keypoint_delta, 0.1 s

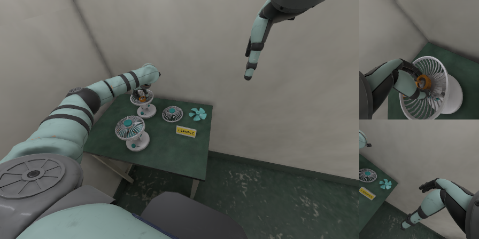R 140 127 253, 0 100 0, 37 0 93, 81, tips 13 -10 103, 18 89 104, 3 90 105. L -236 476 566, 0 100 0, 96 0 -29, 39, tips 13 -13 105, 18 -65 105, 3 -65 105. Base. Camera 594, -3 77 64, 100 4 0

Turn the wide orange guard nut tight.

R500500500 L500500500483500505517500494t501483497i500511499m500505499 B500500500
